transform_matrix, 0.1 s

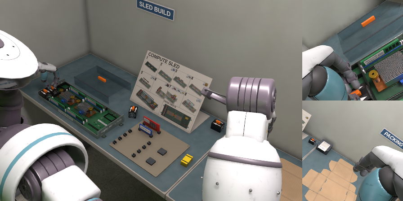R 429 -545 532, 0 0 -100, 100 0 0, 119, tips 21 -14 152, 30 130 154, 6 130 155. L 578 666 66, 1 -1 -100, -100 -1 -1, 10, tips 21 -43 153, 34 -73 154, 9 -73 154. Base. Camera -206 -756 1133, 60 52 -60, 67 -75 2
right matrix: 0.000 1.000 -0.001 0.429 1.000 0.000 -0.003 -0.545 -0.003 -0.001 -1.000 0.532; gripper: 0.119; thumb: 0.021 -0.014 0.152; index: 0.030 0.130 0.154; middle: 0.006 0.130 0.155
left matrix: 0.010 -1.000 0.005 0.578 -1.000 -0.010 -0.013 0.666 0.013 -0.005 -1.000 0.066; gripper: 0.010; thumb: 0.021 -0.043 0.153; index: 0.034 -0.073 0.154; middle: 0.009 -0.073 0.154
base: 0.000 0.000 0.000

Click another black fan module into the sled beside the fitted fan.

right matrix: 0.000 1.000 -0.002 0.429 1.000 0.000 -0.003 -0.545 -0.003 -0.002 -1.000 0.531
left matrix: 0.032 -0.999 0.006 0.579 -0.999 -0.032 -0.013 0.661 0.013 -0.005 -1.000 0.084; gripper: 0.020; thumb: 0.021 -0.038 0.153; index: 0.034 -0.078 0.154; middle: 0.009 -0.078 0.154
